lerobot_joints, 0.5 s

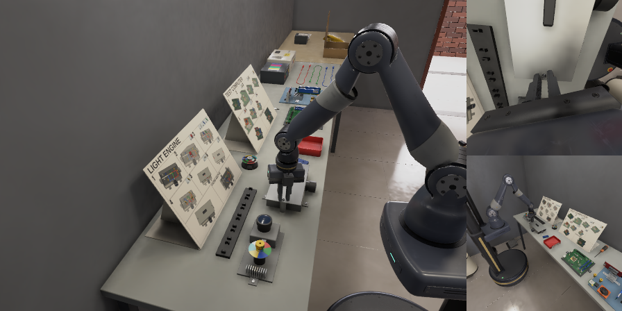R joints 22 46 96 0 38 58, 453 -160 62, 0 0 -100, -98 -18 0, 15. Torso joints 536. Base. Camera 508 721 771, 11 -84 -53, -99 -11 -2
{"j1.pos": 22.2, "j2.pos": 45.5, "j3.pos": 96.3, "j4.pos": 0.1, "j5.pos": 38.1, "j6.pos": 57.5, "grip.pos": 13, "t1.pos": 536.4, "forward.pos": 0.0, "left.pos": 0.0, "turn_left.pos": 0.0}

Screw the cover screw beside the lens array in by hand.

{"j1.pos": 22.1, "j2.pos": 45.4, "j3.pos": 96.7, "j4.pos": -0.2, "j5.pos": 37.5, "j6.pos": -5.1, "grip.pos": 13, "t1.pos": 536.4, "forward.pos": -0.1, "left.pos": 0.1, "turn_left.pos": 0.0}
